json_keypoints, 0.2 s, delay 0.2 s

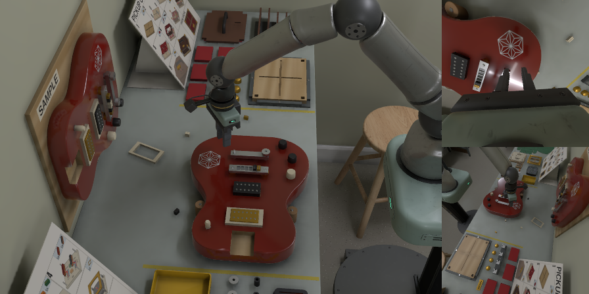R 580 -28 112, -1 0 -100, 51 -86 -1, 26. Base. Camera 461 1102 1207, 8 -70 -70, -100 -9 -2
{"arm": {"points": [581.3, -28.2, 232.3, 568.5, -8.1, 112.5, 592.0, -47.4, 112.1]}, "base": [0.0, 0.0, 0.000]}

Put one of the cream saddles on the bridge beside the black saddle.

{"arm": {"points": [649.2, -89.7, 201.9, 629.3, -77.2, 82.0, 667.7, -102.2, 81.8]}, "base": [0.0, -0.2, 0.000]}
